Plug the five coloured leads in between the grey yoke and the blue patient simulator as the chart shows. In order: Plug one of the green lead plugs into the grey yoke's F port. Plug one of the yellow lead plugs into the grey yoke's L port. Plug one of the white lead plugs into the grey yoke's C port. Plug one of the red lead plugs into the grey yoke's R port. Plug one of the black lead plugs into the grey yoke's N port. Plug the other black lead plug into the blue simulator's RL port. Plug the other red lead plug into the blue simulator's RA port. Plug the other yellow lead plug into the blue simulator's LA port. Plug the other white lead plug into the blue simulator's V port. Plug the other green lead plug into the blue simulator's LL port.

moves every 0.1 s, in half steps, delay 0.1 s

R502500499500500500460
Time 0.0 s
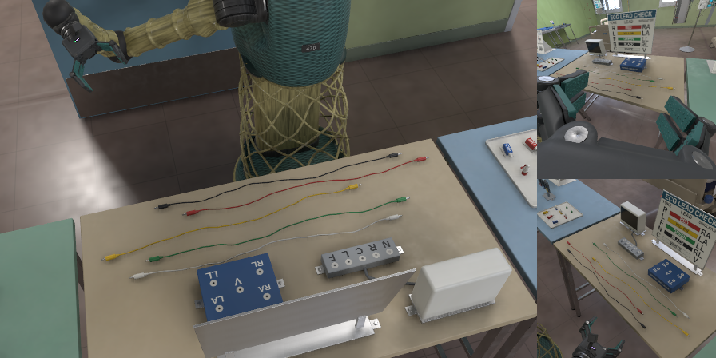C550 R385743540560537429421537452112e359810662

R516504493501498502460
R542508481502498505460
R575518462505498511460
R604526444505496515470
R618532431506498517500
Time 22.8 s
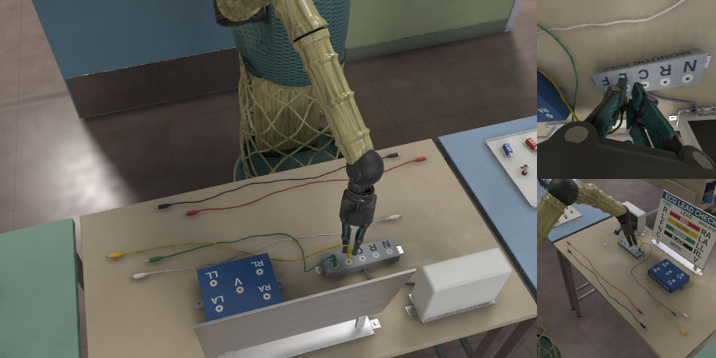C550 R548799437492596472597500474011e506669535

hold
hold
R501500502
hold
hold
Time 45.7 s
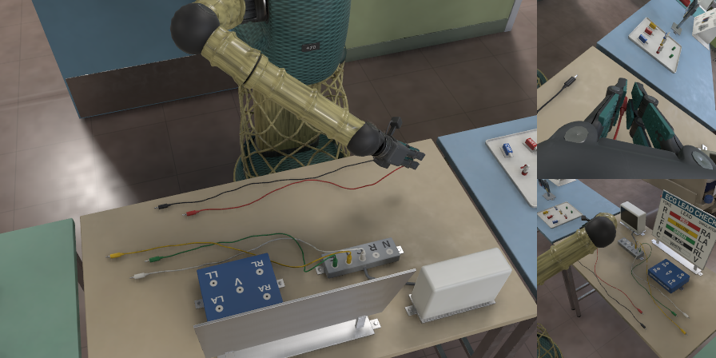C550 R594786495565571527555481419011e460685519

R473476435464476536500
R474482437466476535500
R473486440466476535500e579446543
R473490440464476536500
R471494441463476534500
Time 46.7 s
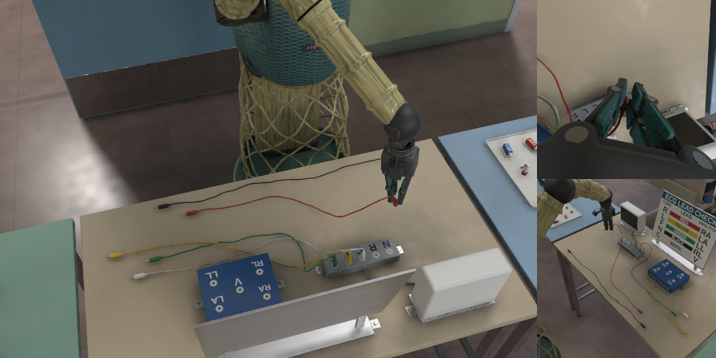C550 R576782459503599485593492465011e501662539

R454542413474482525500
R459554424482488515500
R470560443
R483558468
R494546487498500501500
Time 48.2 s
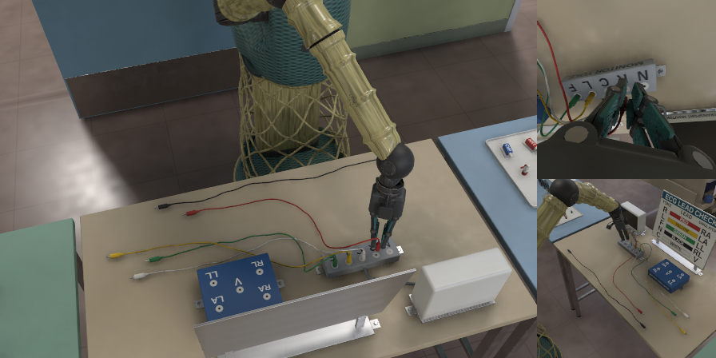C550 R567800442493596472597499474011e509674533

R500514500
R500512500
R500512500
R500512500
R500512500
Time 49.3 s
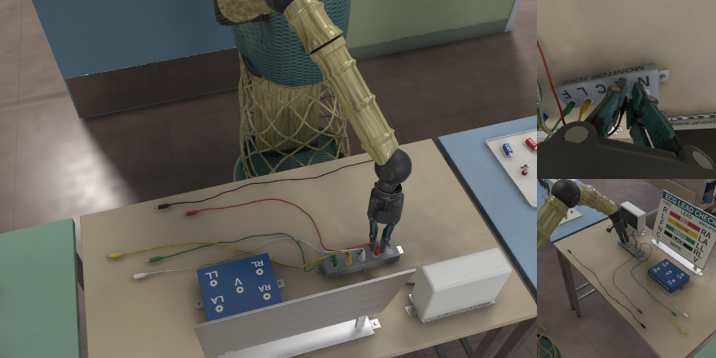C550 R567805442493596471597499474011e510676532

R500512500
R500516500
R500520500
R500520500
R500520500
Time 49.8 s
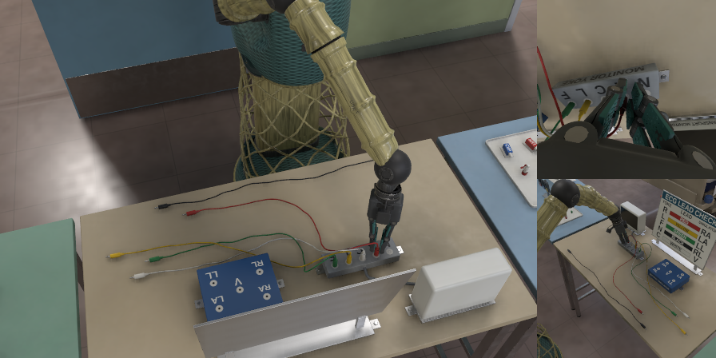C550 R567806442493595471597499474012e511676532

hold
hold
R500514500
R500516500
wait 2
R500506500
R500498500
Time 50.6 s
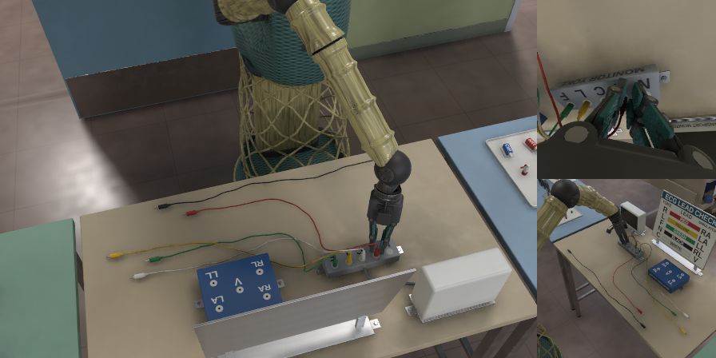C550 R567806442493595471597499474011e511676532

hold
R500496500
hold
R500498500500500500511
hold
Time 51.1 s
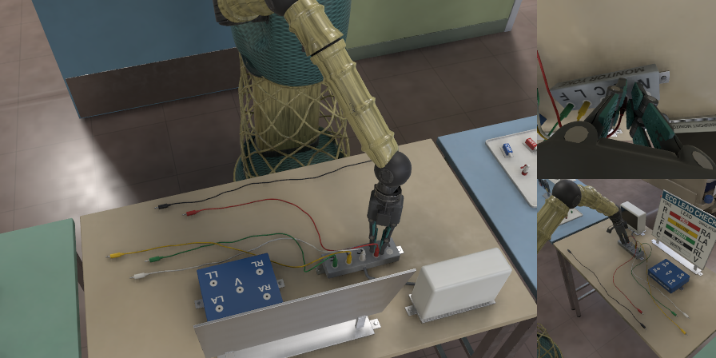C550 R567806442493596472597499474016e510677531

R501500502
hold
hold
hold
R501478513
R506454528502500499500
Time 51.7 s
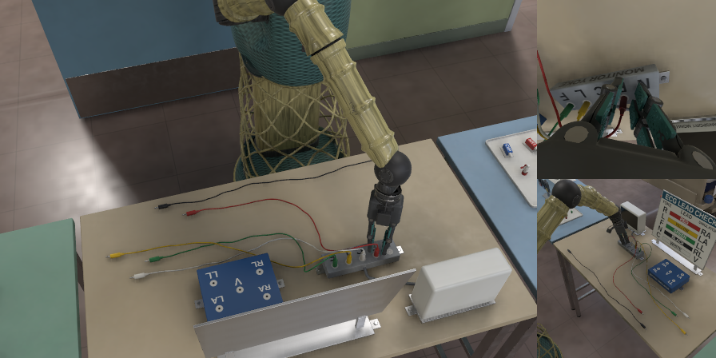C550 R567806442493596472597499474023e510675532

R511436559509506491500e462452522
R516436583519514483506
R515448592528518474500
R518464593536522468500
R517476587537524466500
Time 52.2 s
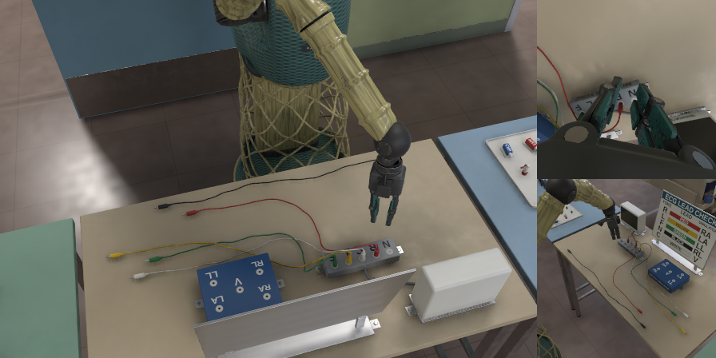C550 R571791461506599486592490463029e494664536

R518482584539524465500e392512470
R517486582539524465500e389526464
R516490578539524465516e393534463
R517494576539522465500e396542464
R519496575537522466500e398554463
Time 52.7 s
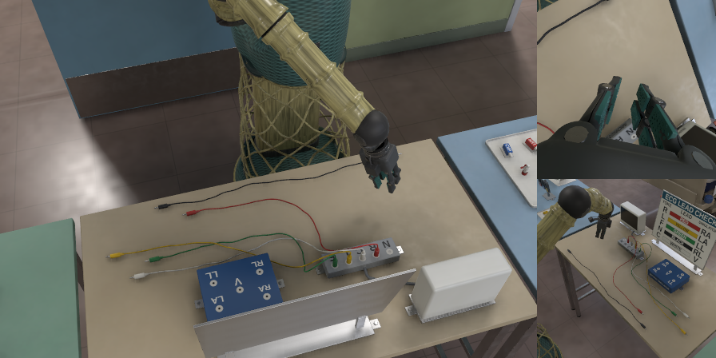C550 R575787481534593512578479441030e473667531

R517498576539524465500e395566462
R517502576538524463500e396576459
R517506576538524463500e398592459
R518510578538524463500e400610458
R518516578537524466500e407630459
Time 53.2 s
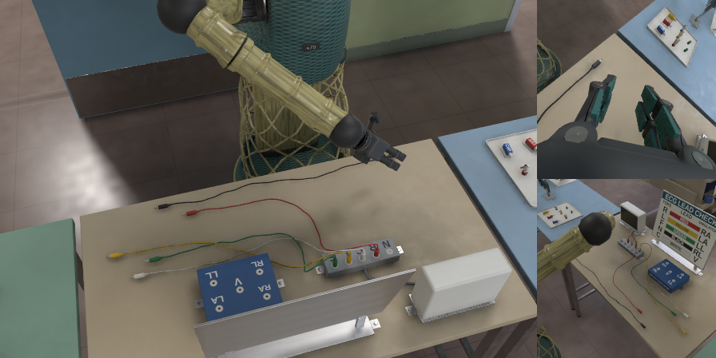C550 R581787503568567529553482417045e442689520

R518522579537524466500e415642462
R518528569532520470500e437638467
R516534559526516475500e453632473
R516540554522516477500e457642478
R514554544519512483500e472640482
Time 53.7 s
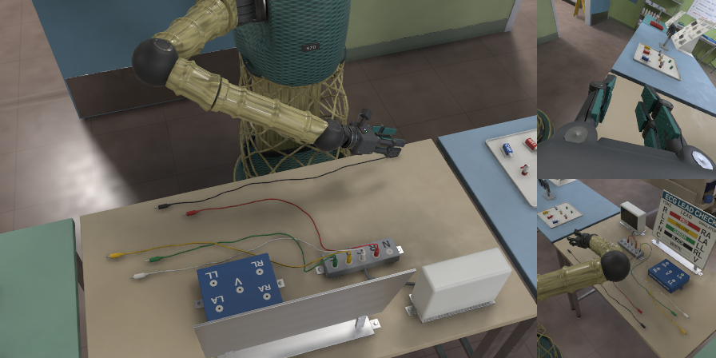C550 R586793521586541530535494406045e429715513

R511570534512508488500e481632487
R507564521e492598493
R505548511
R502526504
hold
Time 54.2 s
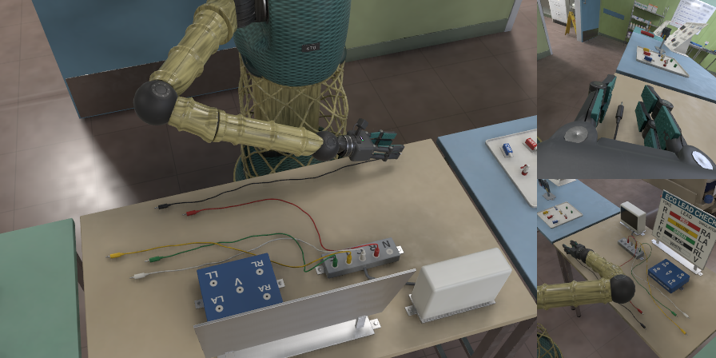C550 R588808528592530527528500404045e425744510

hold
hold
hold
R500502500500502500487
R500508500500504500500
R500510500502506499477
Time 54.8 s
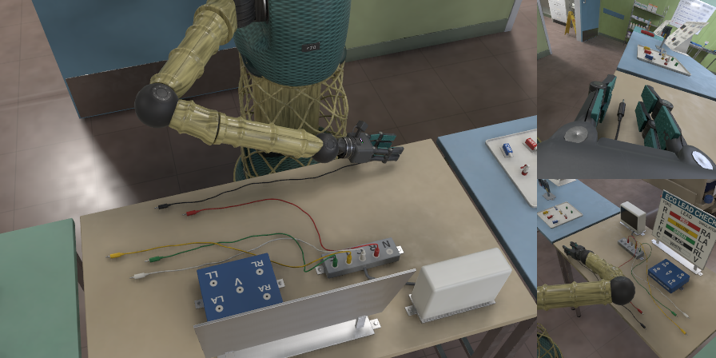C550 R588809528592530526527500404034e425745510

R500512500
R499512498
R500510500
R500510500
R500510500
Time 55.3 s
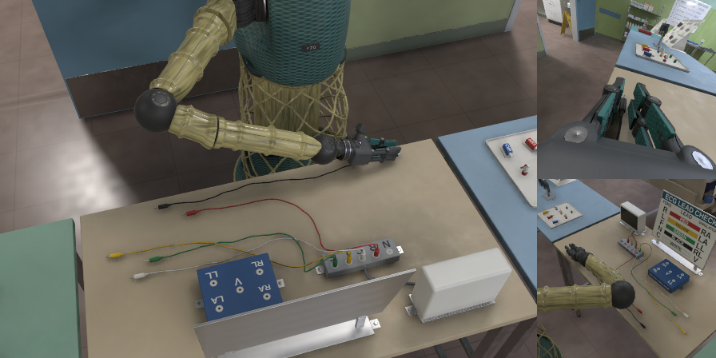C550 R588812528593529524525501403018e424749510

R500510500
R500500500
hold
hold
R501500502
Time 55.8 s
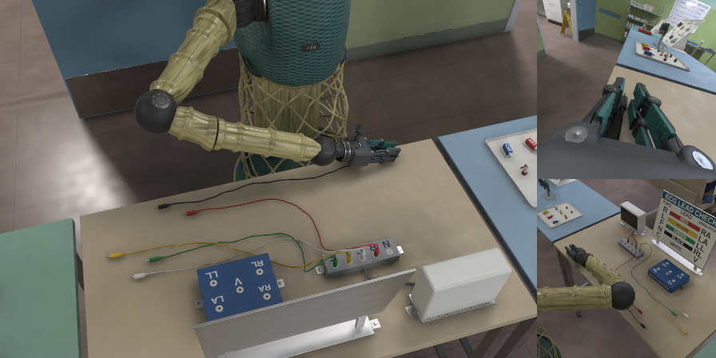C550 R588813528593529524525500403018e424750510

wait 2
R501500502500500500482
R501502502
hold
R502502499
hold
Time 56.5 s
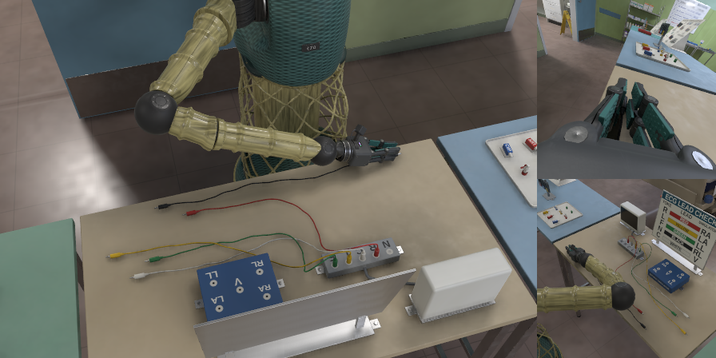C550 R588813528593529524525500403011e424751510

hold
hold
hold
R500480496
R499458487499498503500
R497446475494488505500e521402497
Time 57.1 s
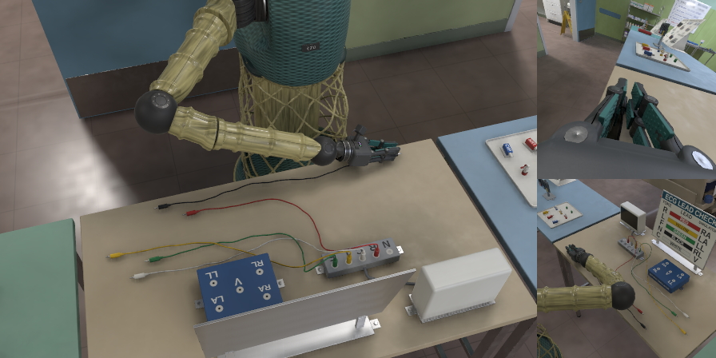C550 R588810527593529524525501403011e424745510

R499448463491480509500e534388498
R500450456490474511500e538390501
R497450444482466515500e554382504
R496452438475460518500e574372508
R499456435470458520500e585378512
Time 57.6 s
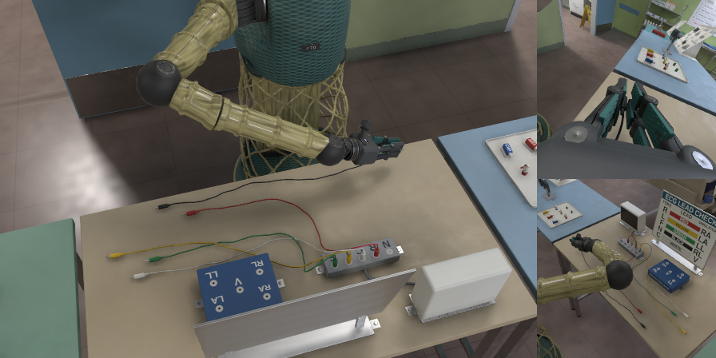C550 R587798517584538538544494410011e432722510

R499458435466458522500e588394515
R497462435464462523500
R497468435462466522500
R497472435459468521500
R496474438457470522500
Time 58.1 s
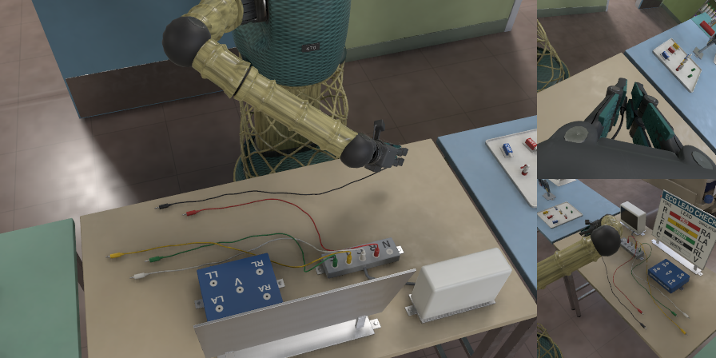C550 R585787500558566548574482436011e453696514

R494478439455474522500
R492482438453478523500e565432536
R491486436452484524500e566432540
R492490433451488527500e574430548
R491494432451492527500
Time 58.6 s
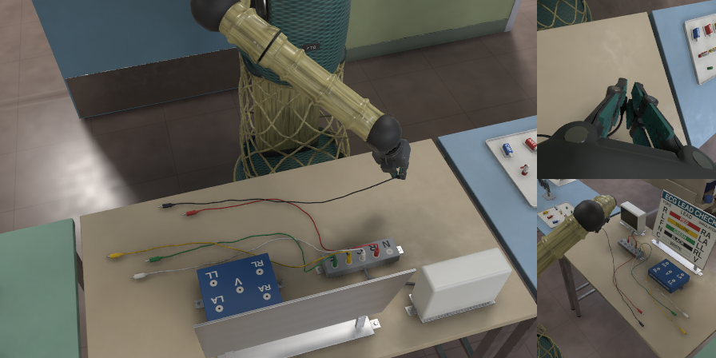C550 R583781481530593523591479465011e475674525

R491500427451494529500
R489508422453498532500
R488518415454500534500
R488530406459500532500e611502531
R486544405468500526500
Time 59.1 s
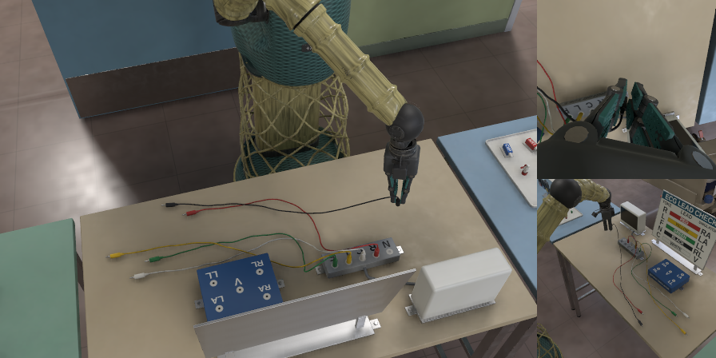C550 R579783460502599483596493474011e501666537

R484560422482500515500
R489564446
R494556472
R498540490
R500520500498500501500
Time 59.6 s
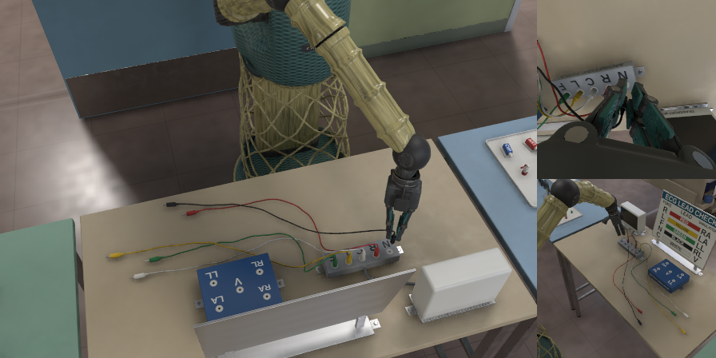C550 R576797444493596473597499474011e510676532

R501508502
hold
hold
hold
hold
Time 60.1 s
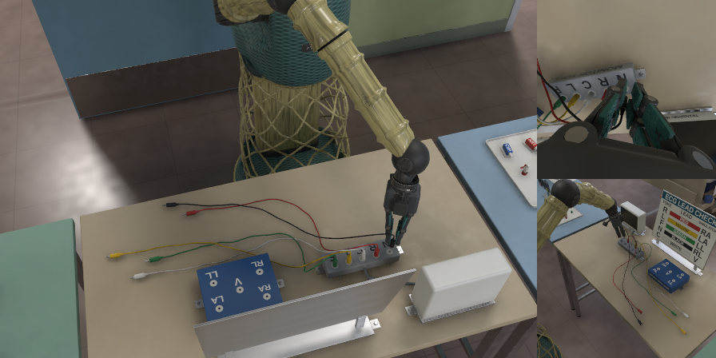C550 R576799444493596472597500474011e511676532

hold
hold
R498504501499500498500
R496508502
R496512502
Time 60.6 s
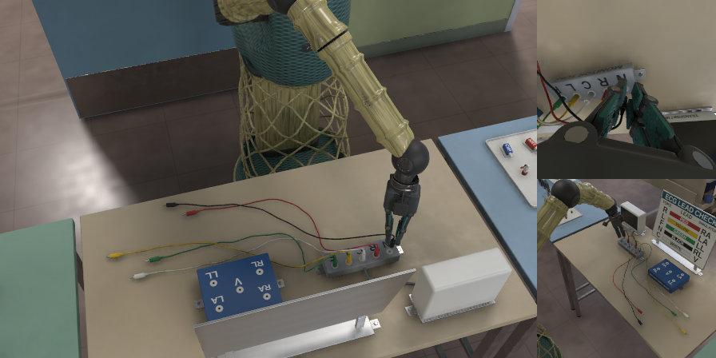C550 R576800444494596472597499474011e511676532

R500514500
R502514499
R500512500
R500510500
R500510500
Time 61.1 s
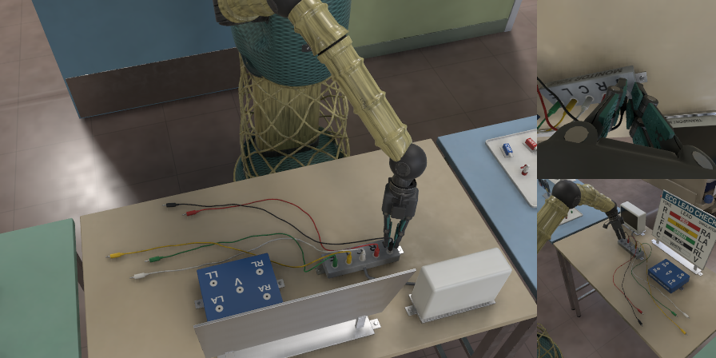C550 R576803444494596472597499475011e512678531

R500510500e497508493
hold
R500506500
hold
hold
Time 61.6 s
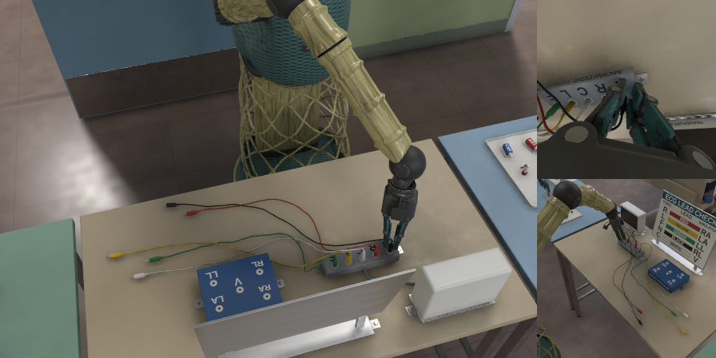C550 R576804444494596472597499475011e512678531

R500508500
R500514500
R499518503
R499520503
R500520500
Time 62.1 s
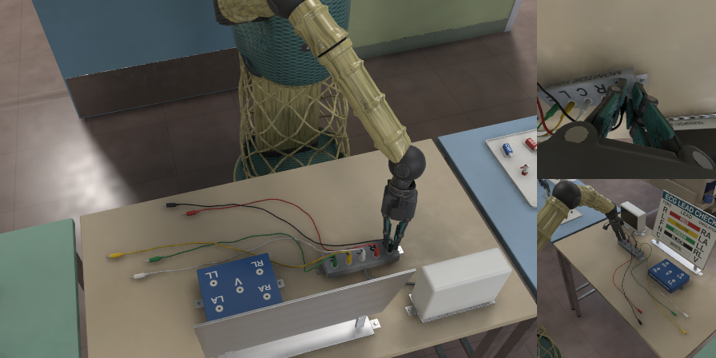C550 R576805444494595471597498475011e513678531

R500518500
hold
hold
R498516501
hold
R498518501
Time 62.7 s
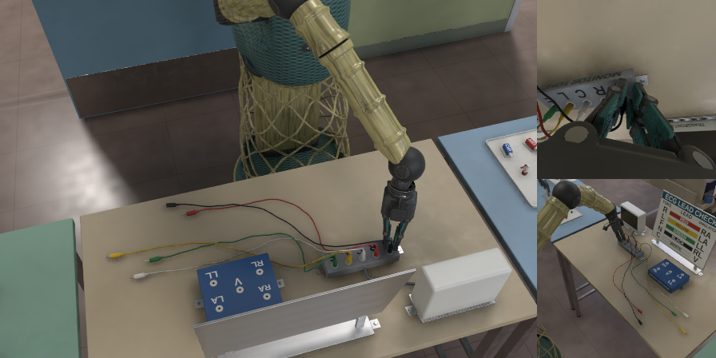C550 R576806444494595470597498475011e513679531

R500516500
R498506501
R498498501
R498496501
hold
hold
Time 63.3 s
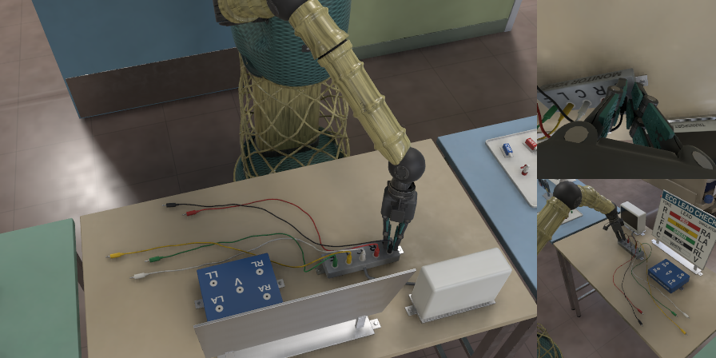C550 R576806444494596472597498475011e512679530

R499496503500500500511
R499498503
hold
R502500499
hold
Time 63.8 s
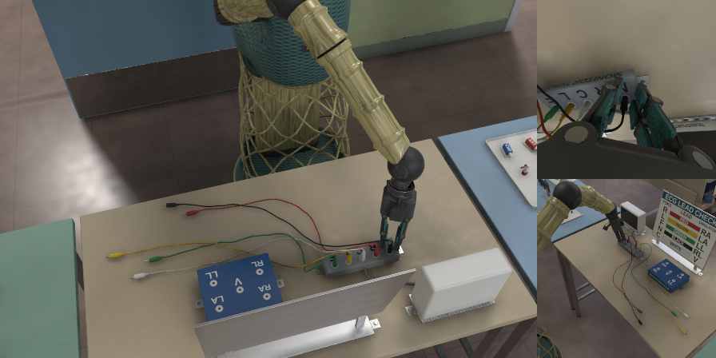C550 R576806444494596472597498475022e512679530

hold
hold
R491480509
R477458517
R444440527502498504500e448444521
R412442538508492507506
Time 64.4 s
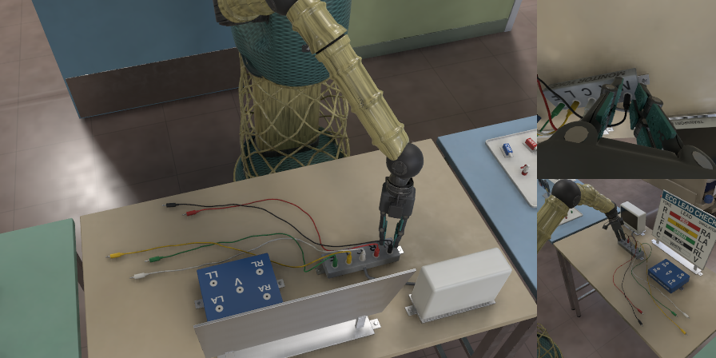C550 R573800447494596472597499475023e507672533

R390450539515484513500
R389464537524476520500
R395476534529470526500e416492490
R399484530530468528500e428500487
R399486530532468527500
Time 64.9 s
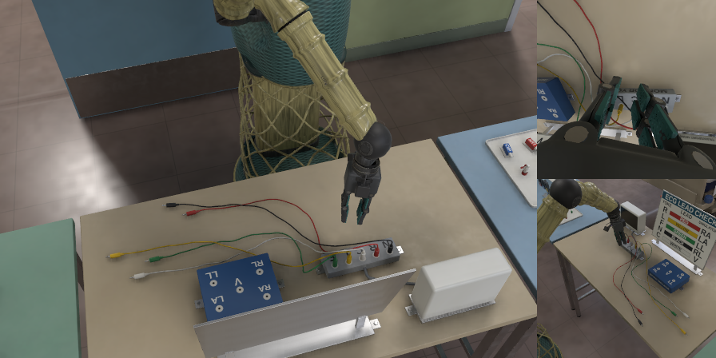C550 R547790456485598485599514493029e487664535

R403488529532468527516
R407492527533466529500
R410492525531466530500e476508491
R412494524531466530500e479510492
R412496524533466529500
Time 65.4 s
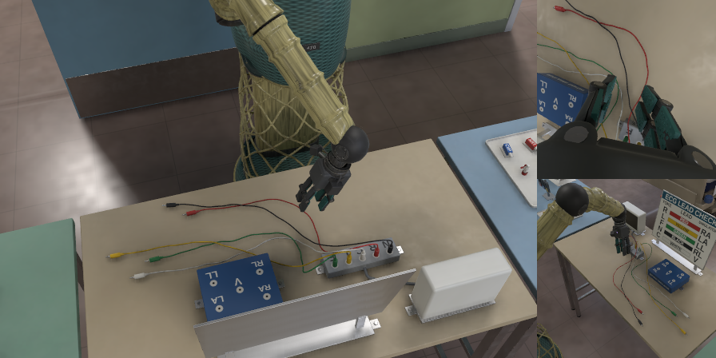C550 R519787464460592505587536534045e474664533

R412498524533466529500
R414498524531466530500
R414498524531466530500e496504495
R415498521531466530500e493506494
R413502522533466529500e496504495
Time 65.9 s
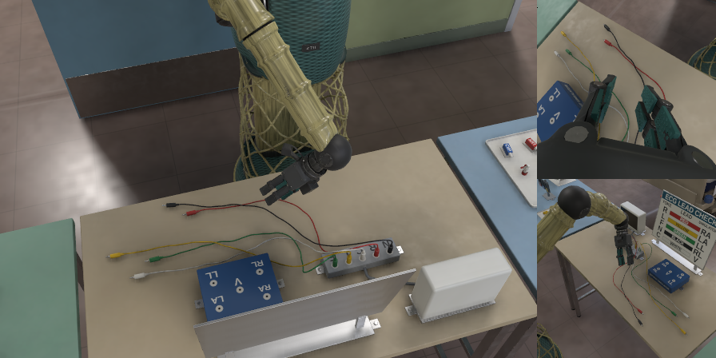C550 R498786470438577513563540566045e472665532

R413504522532466527500e499502498
R409504522530466528500e497500499
R407506522531466530500e497502499
R407510522530468528500e497502499
R403512524530468528500e495502498
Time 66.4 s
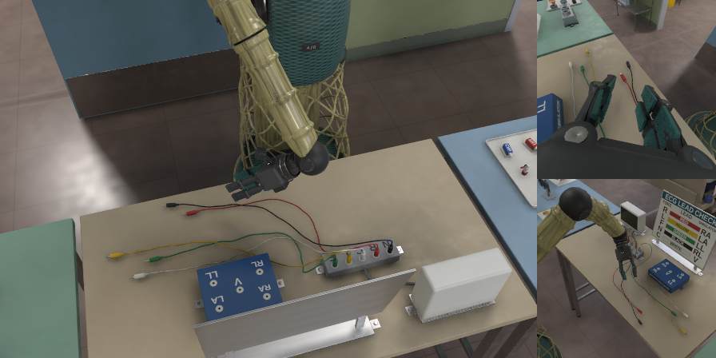C550 R471787477416553509526526593045e469665532

R401516523528468527500e492504497
R396522523528468527500e490508493
R394534524526472523500e488516488
R396546523522476519500e485524481
R416560518512486512500e485536472
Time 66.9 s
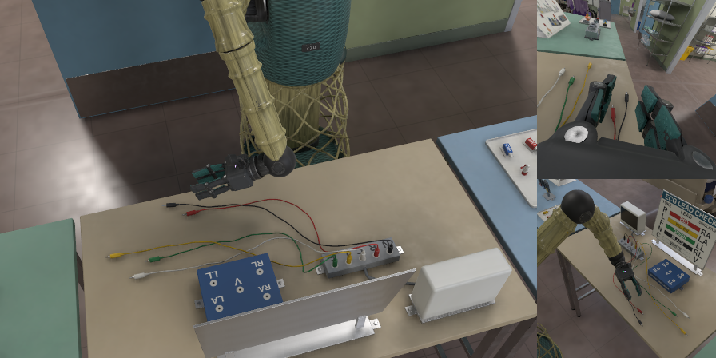C550 R444794483406532494495504600045e466668530

R442564513e487546466
R469556505e494542472
R490542502e499532478
R499522503
hold
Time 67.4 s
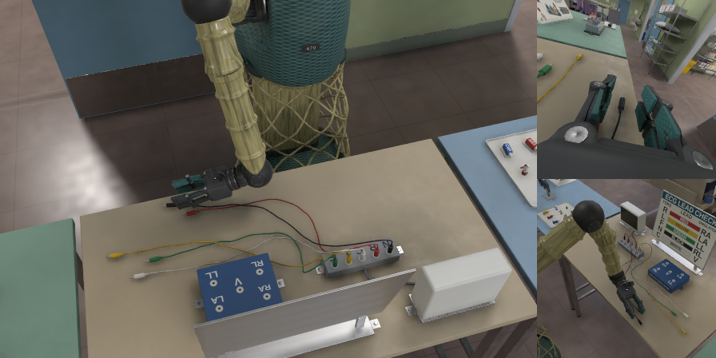C550 R433808485405529492491501600045e464678523

hold
R500500500
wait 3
R498500501
R495502498
R492506497502502499487
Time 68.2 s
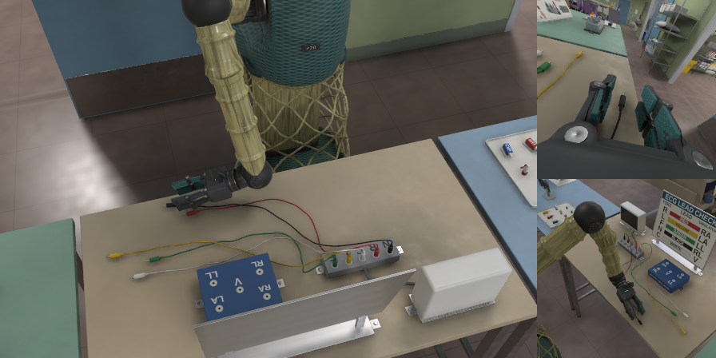C550 R433808485405529491491501600045e464678523

R491506495502504499500
R491506495500504500477
R493504499
R494506501
R494506501
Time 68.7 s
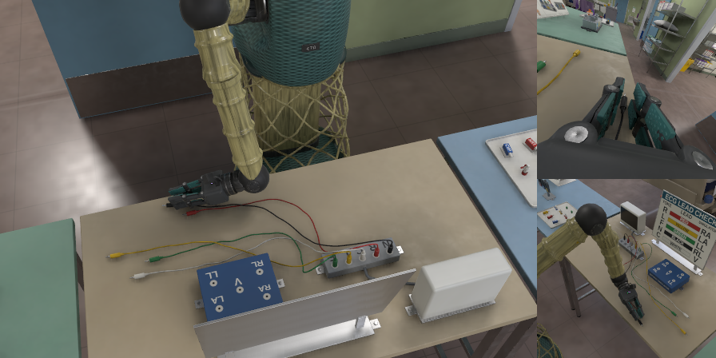C550 R430810484405529494494500600018e463680522

R493506499
R494506501
R494506501
R494506501
R494508501
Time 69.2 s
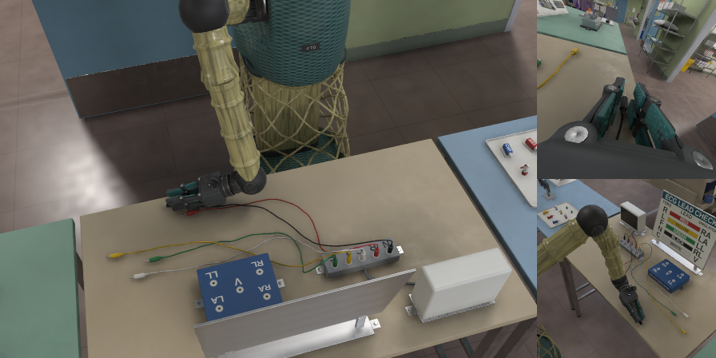C550 R428812484405529494494500600018e462681521

R494508501
R500500500
hold
hold
R501500502
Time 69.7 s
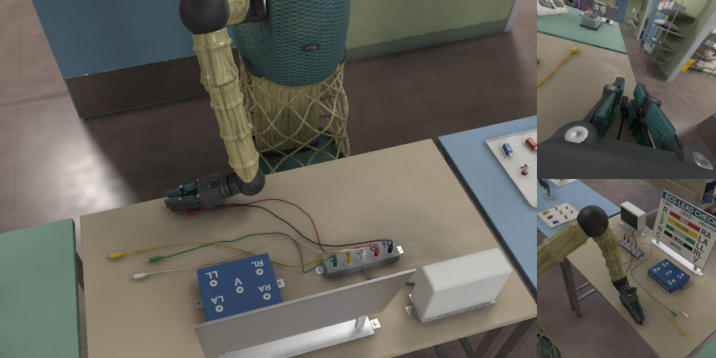C550 R428813484405529494494500600018e462681521

hold
hold
R501500502500500500482
hold
R500502500
hold
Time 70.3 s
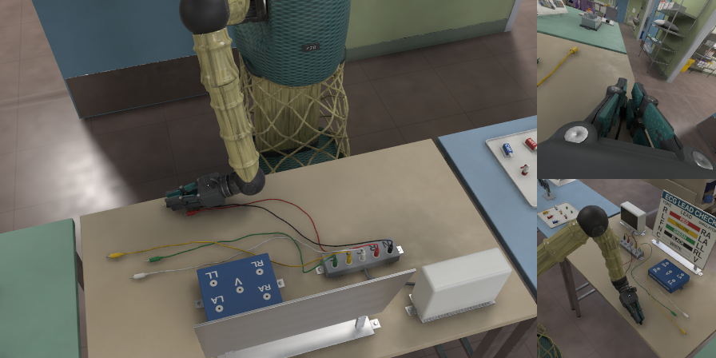C550 R428813484405529494493500600011e462681521

hold
R505480496
R511454491501500497500
R529426476496504486500e473438543
R544414460493510475500e450430555
R551418448490514463500e433436557
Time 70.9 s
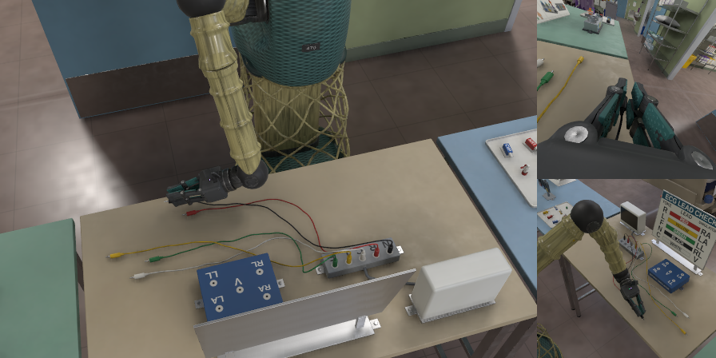C550 R433799479408538496497503600011e458670529

R553432443489514457500e424454550
R554442440487516453500e421470543
R551450444487516451500e419486535
R549458447487516451500e418496528
R547466448486518449500e418508522
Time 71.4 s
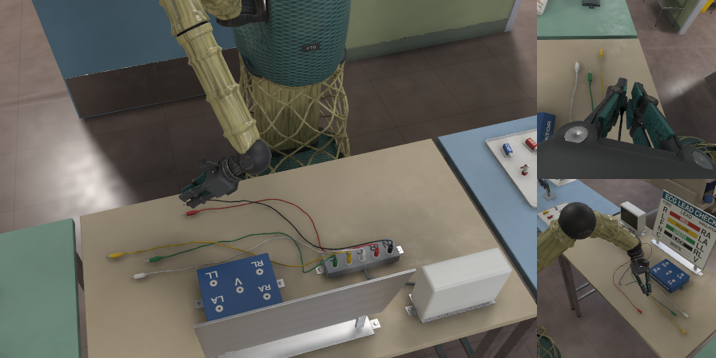C550 R446785466428570501513511598011e441663538

R547472448486518449500e420516517
R545476449486518449500e423524513
R545480449486516449500e425530510
R544486452486516449500e428536506
R548490450486518449500e433542502
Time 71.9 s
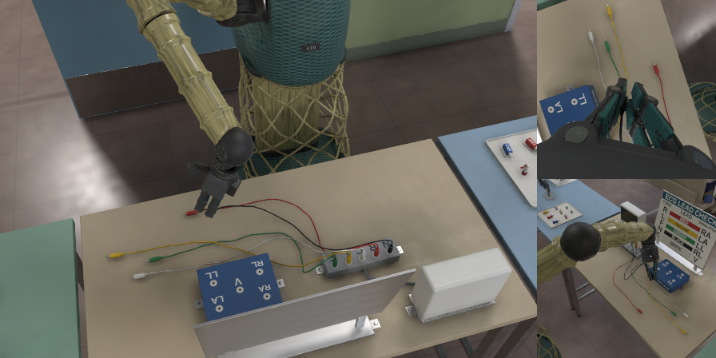C550 R459778451471596499537512592011e418669543

R551496448485518448500
R554504445486518449500
R559510440486518449500
R568522436487516453500
R572536437489512461500e492564462
